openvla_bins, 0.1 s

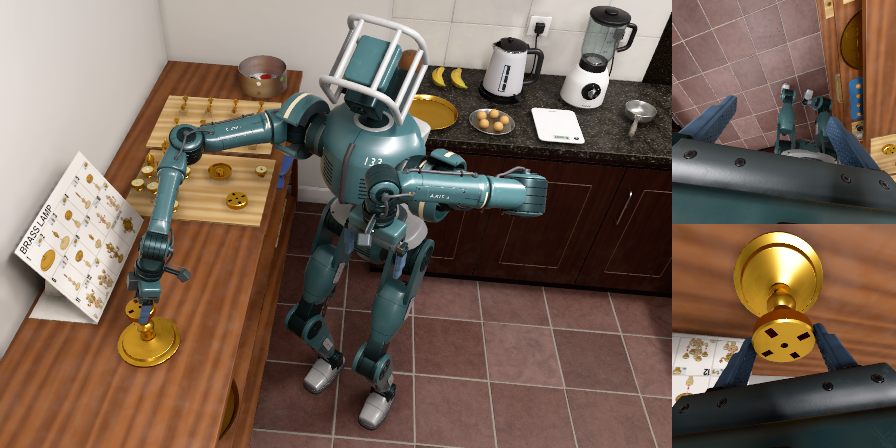R -493 211 1590, -33 75 57, 34 66 -67, 70. L 79 76 1335, -4 73 68, -82 -42 39, 110. Base. Camera 1407, 4 -73 -68

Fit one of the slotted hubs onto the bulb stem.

128 129 130 128 128 128 141 128 128 128 128 128 128 255 128 128 128
